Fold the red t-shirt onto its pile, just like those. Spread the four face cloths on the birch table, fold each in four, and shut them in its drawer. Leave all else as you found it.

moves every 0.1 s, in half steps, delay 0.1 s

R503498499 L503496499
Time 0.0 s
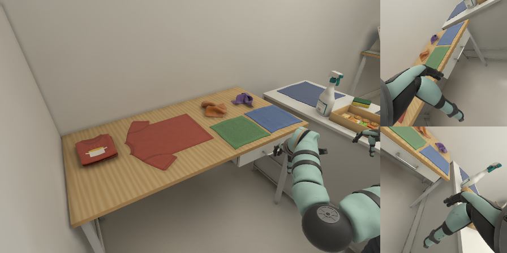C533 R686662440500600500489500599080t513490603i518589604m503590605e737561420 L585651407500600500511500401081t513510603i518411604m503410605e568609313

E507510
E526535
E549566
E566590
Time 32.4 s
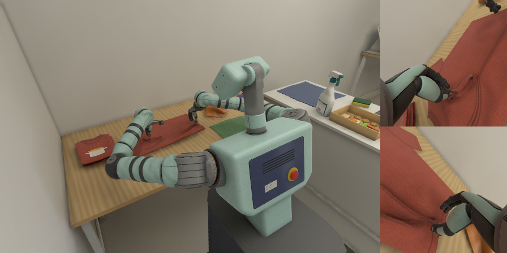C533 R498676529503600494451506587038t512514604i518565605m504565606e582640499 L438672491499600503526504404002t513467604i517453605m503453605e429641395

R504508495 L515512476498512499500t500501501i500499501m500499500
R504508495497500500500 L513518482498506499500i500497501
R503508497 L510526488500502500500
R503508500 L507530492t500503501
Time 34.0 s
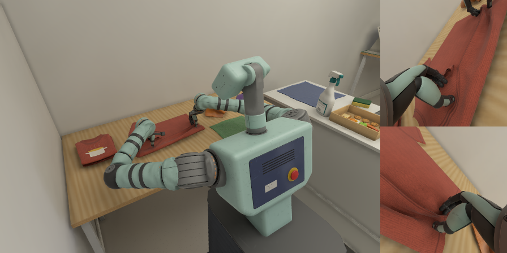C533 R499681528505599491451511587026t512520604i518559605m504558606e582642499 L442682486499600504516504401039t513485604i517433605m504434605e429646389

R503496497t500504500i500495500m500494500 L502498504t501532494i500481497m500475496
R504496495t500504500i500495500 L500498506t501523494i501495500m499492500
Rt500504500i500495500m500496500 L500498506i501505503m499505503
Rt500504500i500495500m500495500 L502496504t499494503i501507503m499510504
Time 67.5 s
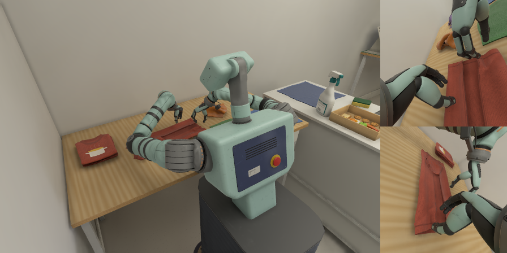C533 R508668516500600500400500504033t513516604i518562605m504562605e600647515 L477667522500600499466499406034t512484605i518437605m503437605e437646436

R504502493498472499500 L530504539503520500500
R504504493500476500500 L530504536503518500500
R502506491500478500500 L527504534502516501500
R502506494500482500500 L525508529500514500500
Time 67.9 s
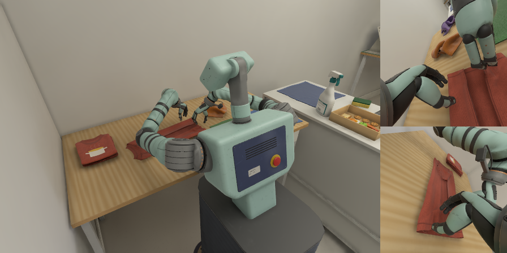C533 R508669515500600500401500484033t513516604i518562605m504562605e600648515 L483669531500600500452500412034t512484605i518437605m503437605e446645444

R501506496500488500500 L525512527501512498500
R501508496500494500500 L524516524503510500500
R500512497500496500500 L521518521502508501500
R500518497 L518518519500506500500
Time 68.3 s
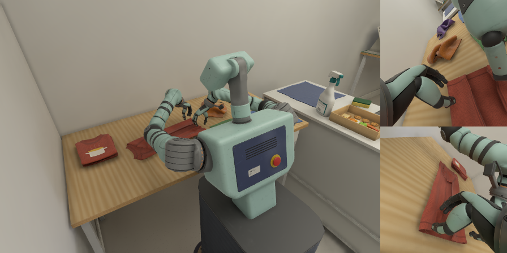C533 R509672514500600499403500475033t513516604i518562605m504562605e599649514 L489673538500600500444500417034t512484605i518437605m503437605e454644450

R500522497 L515516516500504500500
R500514497 L509508508
hold
R500498497
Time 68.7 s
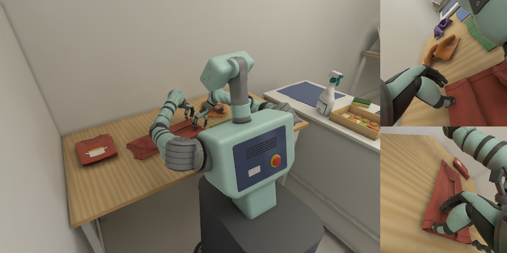C533 R509676514500600499403500475033t513516604i518562605m504562605e600652513 L492676541500600499442499419034t512484605i518437605m503437605e460643453

hold
hold
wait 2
R497496497 L500496494
hold
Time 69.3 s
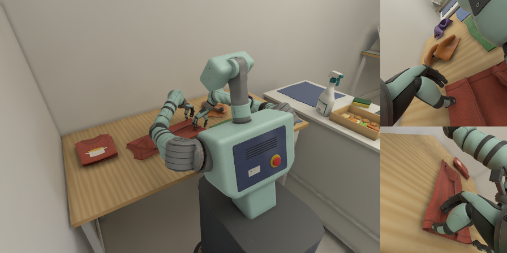C533 R509676514500600499403500475033t513516604i518562605m504562605e600652513 L492676541500600500442499419034t512484605i518437605m503437605e460643453

R500496497 L498496496
hold
hold
R500502497 L500502497
R500508497 L500508497
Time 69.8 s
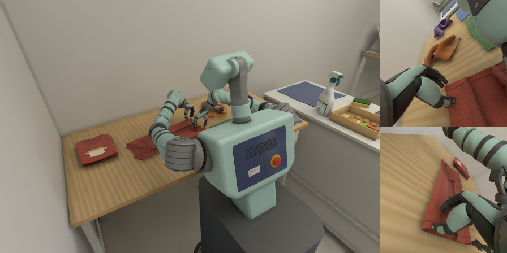C533 R508677514500600499403500475033t513516604i518562605m504562605e600652513 L491676541500600500442499418034t512484605i518437605m503437605e459643453

R500514497 L500512497501500498500
R500514497 L500514497
R500512497503502500500 L501514496
R500510497 L501512496
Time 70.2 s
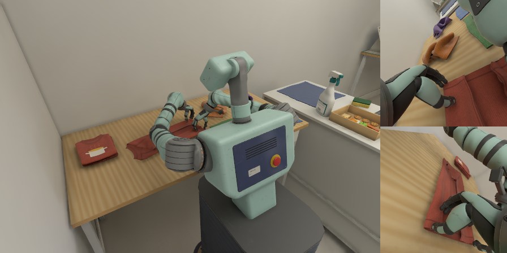C533 R508680514500600499403500475033t513516604i518562605m504562605e600654512 L491680541500600500442500418034t512484605i518437605m503437605e460645452

R498504496 L501504496502502501500
hold
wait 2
R501498498 L500498497
R501500498 L500500497
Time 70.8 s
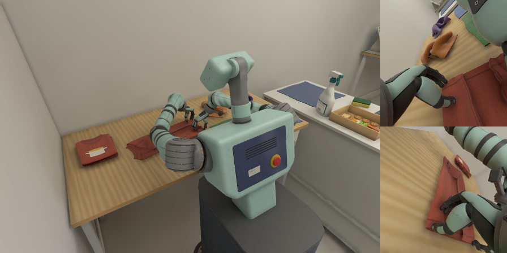C533 R508681514500600500403500476033t513516604i518562605m504562605e600655512 L491681541500600500441500419034t512484605i518437605m503437605e460646452

R500502497 L500502497
L500502497
L500502497
R500500497 L500502497
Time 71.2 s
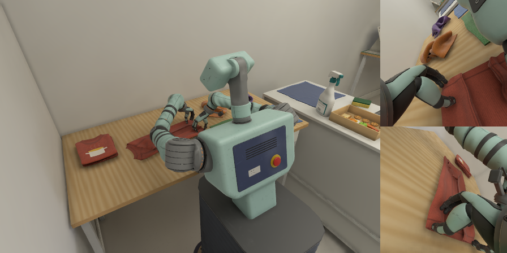C533 R508682514500600500403500476033t513516604i518562605m504562605e600655511 L491682541500600501441500419034t512484605i518437605m503438605e460646452

hold
Rt500499500 Lt501500500
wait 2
R498500499t500505500i500496500m500496500 L498500496t500494500i500505500m500504501
R496500499 L498502493
R494500498i500496500m500496500 L497502492m500505500
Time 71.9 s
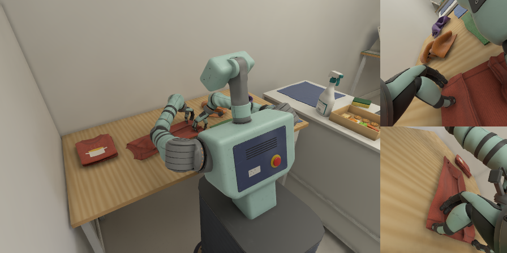C533 R508682514500600500403500476031t512517604i518561605m504561605e600655511 L491682541500600501441500419031t512483605i518439605m503439605e460646452

R494500498t500504500i500496500m500496500 L495502493t501494500i500505500m500506500
R494502498t500504500i500496500m500496500 L495502493t501495500i500505500m500505500
R494502498t500504500i500496500m500496500 L495502493t501495500i500505500m500505500
R494502498t500505500i500496500m500496500 L495502493t500494500i500505500m500505500
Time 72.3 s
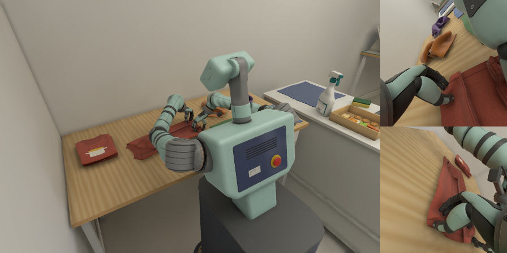C533 R507682514500600500403500476022t512521605i518556605m504556605e599656511 L491682540500600501441500419020t512478605i518445605m503445605e459647451

R494502498t501505500i500496500m500496500 L495502493t500494500i500505500m500505500
R494502498t501505500i500496501m500496501 L495502493t500494500i500505500m500505500
R493504496t501506500i500496501m500496501 L495502493t501493499i500506500m500505500
R493504496t501506499i500496500m500496500 L497504495t501493499i500506500m500505500
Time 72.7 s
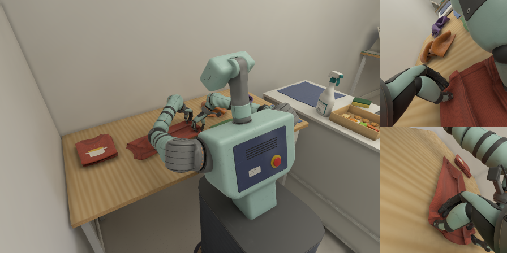C533 R506682513500600500403500476014t512524605i518551605m504551605e597656511 L490682539500600501441500419010t512473605i518450606m503451605e458648451

R494504498t501507500i500494500m500495500 L497504495t500493500i500506500m500505500
R496504499t501507500i500494500m500495500 L497502495i500507499m500506499
Rt501502499i500494500m500495500 Lt501499499i500508498m500506499
R498504499i500493499m500495500 Li500508498m500506499
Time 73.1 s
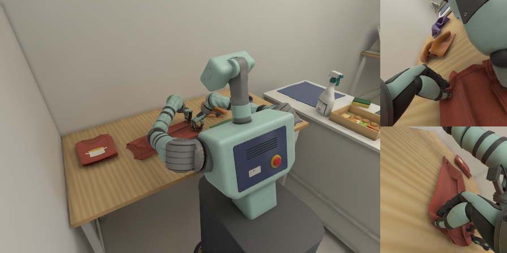C533 R505682513500600501403500475007t512526606i518546606m504546606e596656512 L490682538500600501441501419002t512470606i518455606m503455606e457648450

Ri500492498m500494500 Lm500507499
Lt501490497i499504498m500503498
Rt501509498i499495498m500498498 Lt503476492i498511495m501505497
Rt503523493i498489495m500494496 Lt505464484i497518490m501509494
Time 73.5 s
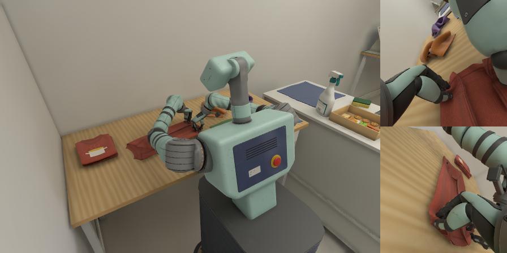C533 R504682513500600501403500475003t512524605i518539605m504541606e596656512 L490682538500600501441500419001t512472605i518458605m503458606e457648450

Rt505534485i497482490m501490494 Lt506462480i497522488m501511493
Rt506537482i497480488m501489494
Rt506537481m502489493
Ri497479487 Li497522487
Rt506537481m502488493
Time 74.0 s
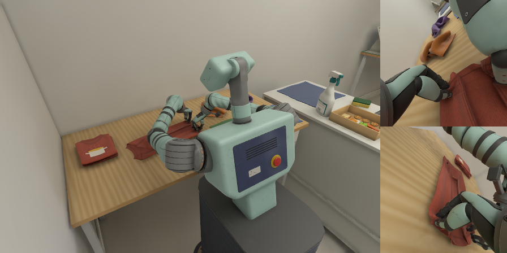C533 R504682513500600501403500475000t511527605i518539604m502541605e596656512 L490682538500600501441500419000t512469605i518458606m506456606e457648450

hold
hold
hold
R500494497 L498494496
R498484496499498502500 L494486495498500499500
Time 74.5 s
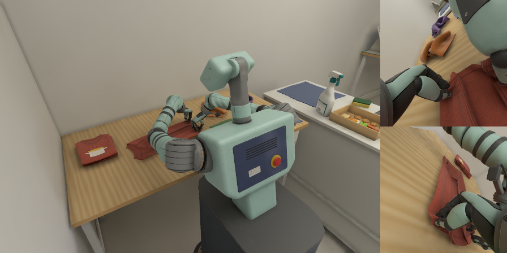C533 R504682513500600501403500476000t511527605i518539604m504541605e596656512 L490682538500600501441500419000t512469605i518458605m506456606e457648450

R495476496 L492476493
R492470493 L491468492500498500500
R492466491 L491466489
R491466489 L489466488
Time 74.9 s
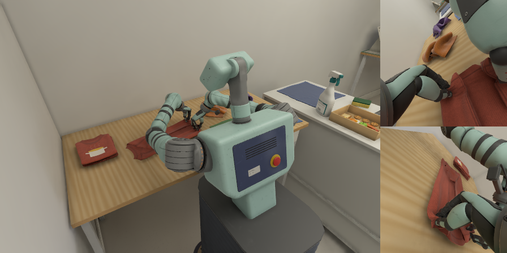C533 R503678513500600500403500475000t511528605i518538604m504541605e595653513 L488678537500600500442500419000t512469605i518458605m506456606e455646450

R489468488 L488468490
R488470490 L488470490
R489470491 L488470487
R489472488 L488472487
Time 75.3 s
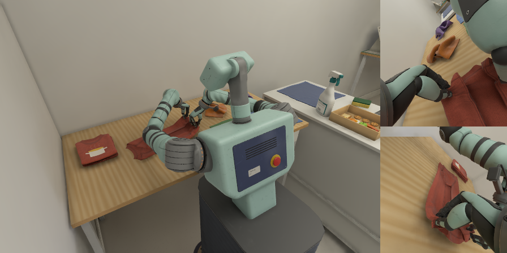C533 R501671511500600500403500475000t511528605i518538604m504541605e592649515 L486671536500600500442500418000t512469605i518458605m506456606e452644449

R489476488 L489476488
R491480492 L491480489
R495488496 L495488493
hold
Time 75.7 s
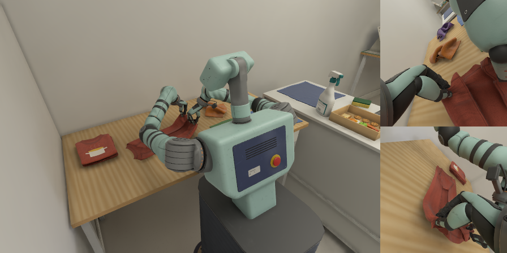C533 R499666509500600500403500475000t510528604i518538604m504541605e590646516 L483667533500600500442500418000t512469605i518458605m506456606e449642448

hold
hold
hold
Rt507536481
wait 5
R494486492 L492484493
R489474485 L486472488
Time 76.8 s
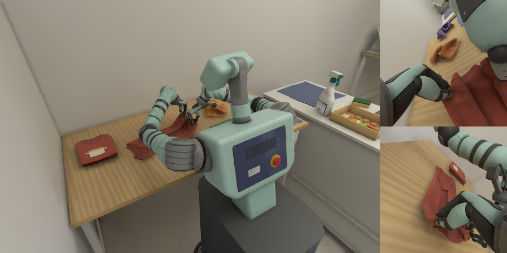C533 R498666509500600500403500475000t510528604i518538604m504541605e589646516 L483666533500600500442500418000t512469605i518458605m506456606e449642448

R486468483498500499500 L483466486
R483466483 L479466485500502500500
R479464482 L477464483
R477464478 L474464481500502500500
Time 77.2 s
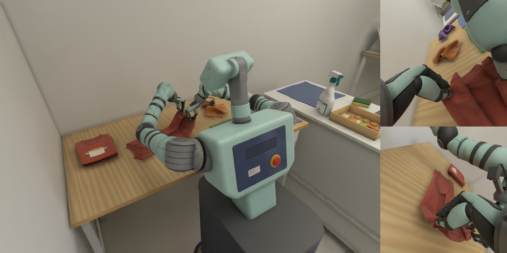C533 R495660506500600499403500475000t510528604i518538604m504541605e585641517 L479660531500600500442500419000t512469605i518458605m506456606e446639447

R474466475500498500500 L470464480
R471466475 L469466478500502500500
R467468474502498501500e456486496 L466468476
R464472471e453488494 L463470473500504500500
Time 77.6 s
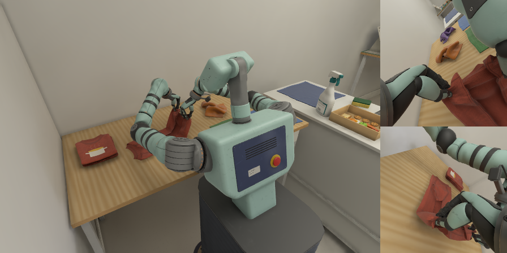C533 R489653501500600499403500474000t510528604i517538604m504541605e578636517 L473653527500600500441500420000t512469605i518458605m506456606e441636444

R459472468500498500500e450484491 L458472469500506500500
R456472465500496500500e448482487 L455472466499506502500
R453476465e446484483 L452476464499506502500
R452478464499498502500 L449480464500506500500
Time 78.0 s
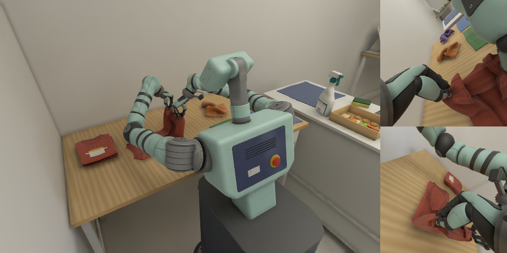C533 R480647495501600500404501472000t510528604i517538604m504541605e567632516 L463647521500600500438500422000t512469605i518458605m506456606e435633439

R452486464 L449486464500504500500
R452494464502498501500 L450492463500504500500
R452500464 L452500464500504500500
R452508464 L452508464499504502500
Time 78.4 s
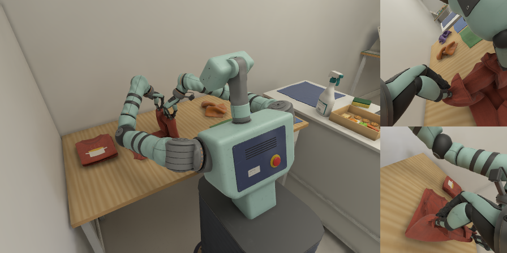C533 R469645487501600499405500470000t510528604i517538604m504541605e556628511 L452644513500600501435501424000t512469605i518458605m506456606e429633432

R453514465 L452514464499504502500
R453518465 L452518464
R458522466 L453520465500502500500
R461524469 L459522468
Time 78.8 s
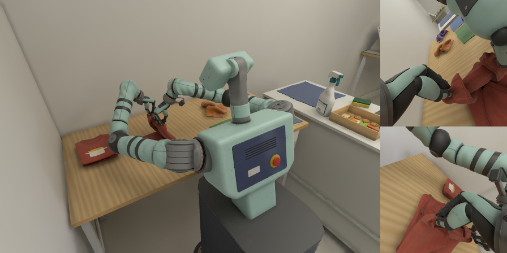C533 R457648479501600500405501470000t510528604i517538604m504541605e546628505 L440648505500600500433500426000t512469605i518458605m506456606e424635423

R464524471 L464524471
R468524473 L467526474
R471526475 L468528475
R473530479499502502500 L471528478
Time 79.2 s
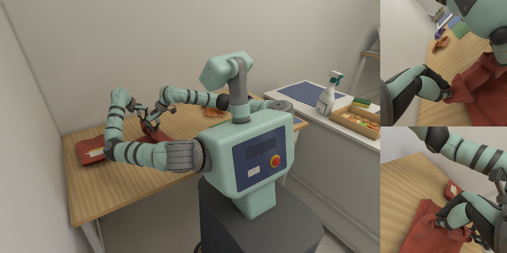C533 R448654473501600500405500470000t510528604i517538604m504541605e538630498 L431654498500600500433501426000t512469605i518458605m506456606e421638416

R476532482500504500500 L474530481
R479532482502504501500 L477532483
R483530483 L480532483
R485528484499502502500 L483530486
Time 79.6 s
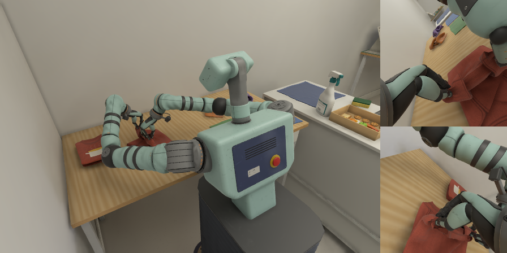C533 R442662468501600500404501472000t510528604i517538604m504541605e534633492 L424662494500600500432500426000t512469605i518458605m506456606e420642412

R486526488 L486526488e506522500
R491524489502502501500 L489522491
R497512495 L495512493
hold
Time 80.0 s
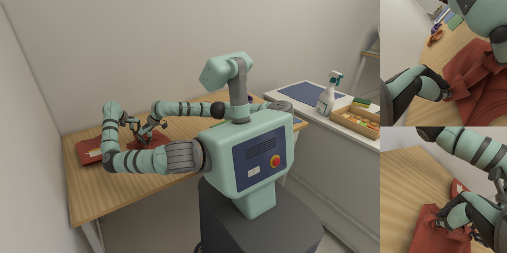C533 R438669466500600500404500473000t510528604i517538604m504541605e531636488 L420669492500600500432500426000t512469605i518458605m506456606e421646409

hold
hold
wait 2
L504496501
R506496500 L506496502
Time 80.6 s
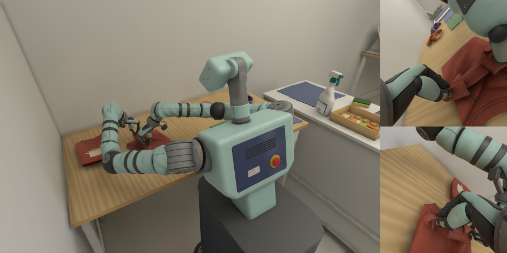C533 R438669466500600500404500473000t510528604i517538604m504541605e531637488 L420669491500600500433500426000t512469605i518458605m506456606e421646409

hold
hold
hold
R504502498 L503502497
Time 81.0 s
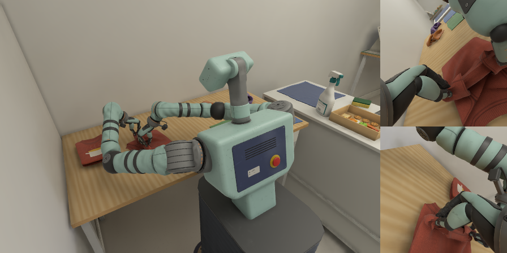C533 R439669466500600500404500473000t510528604i517538604m504541605e531637489 L421669492500600500432500426000t512469605i518458605m506456606e421646409

R504510498 L504508498
R504514498 L506512500
R506514500 L503514500
R506512500 L503514500
